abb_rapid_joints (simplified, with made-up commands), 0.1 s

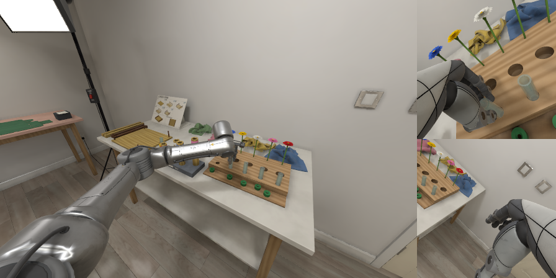R joints 14 106 31 111 -76 91 -148, 413 -382 371, 0 0 -100, 100 0 0, 104, tips 9 -10 133, 25 112 135, 7 113 135, -11 113 131. L joints 67 44 -58 98 48 -78 59, 753 136 87, 0 0 -100, -100 10 0, 14, tips 16 -34 134, 25 -64 135, 6 -64 135, -11 -46 60. Torso joints 614. Base. Head 21 27. Camera 140 31 523, 83 32 -45, 36 -93 0
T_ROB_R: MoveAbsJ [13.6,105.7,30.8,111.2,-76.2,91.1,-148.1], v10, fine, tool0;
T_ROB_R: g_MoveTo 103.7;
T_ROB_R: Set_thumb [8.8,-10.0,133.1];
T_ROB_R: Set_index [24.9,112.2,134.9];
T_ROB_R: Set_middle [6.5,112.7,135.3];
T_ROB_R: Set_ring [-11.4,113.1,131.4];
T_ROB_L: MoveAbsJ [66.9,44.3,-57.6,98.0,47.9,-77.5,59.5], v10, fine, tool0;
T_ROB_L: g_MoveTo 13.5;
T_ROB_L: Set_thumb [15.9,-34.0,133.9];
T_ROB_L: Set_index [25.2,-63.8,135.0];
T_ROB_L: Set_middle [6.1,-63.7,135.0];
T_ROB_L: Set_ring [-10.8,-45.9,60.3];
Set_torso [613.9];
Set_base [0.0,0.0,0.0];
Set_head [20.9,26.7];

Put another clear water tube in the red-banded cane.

T_ROB_L: MoveAbsJ [67.1,44.2,-57.6,97.9,48.1,-77.6,59.3], v10, fine, tool0;
T_ROB_L: g_MoveTo 0.2;
T_ROB_L: Set_thumb [15.8,-49.9,129.0];
T_ROB_L: Set_index [23.8,-56.1,132.3];
T_ROB_L: Set_middle [6.1,-55.7,131.0];
T_ROB_L: Set_ring [-10.8,-47.0,60.1];
Set_base [-0.1,-0.2,0.0];
